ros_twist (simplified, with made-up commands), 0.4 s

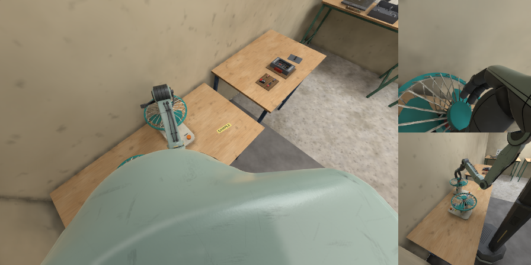R 675 -55 265, 1 -2 -100, 100 -9 2, 64, tips 20 14 148, 31 97 150, 8 97 149, -13 49 77. Base. Camera 88 -26 975, 42 -19 -89, -40 -92 0

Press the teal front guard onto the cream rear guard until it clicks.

twist: {linear: {x: -0.014, y: 0.001, z: 0.091}, angular: {x: -0.02, y: -0.05, z: 0.00}}
gripper: {position: 0.064}
thumb: {thumb_x: 0.000, thumb_y: 0.000, thumb_z: 0.000}
index: {index_x: 0.000, index_y: 0.000, index_z: 0.000}
middle: {middle_x: 0.000, middle_y: 0.000, middle_z: 0.000}
ring: {ring_x: 0.000, ring_y: -0.003, ring_z: 0.004}
cmd_vel: {linear: {x: 0.000, y: 0.000}, angular: {z: 0.000}}
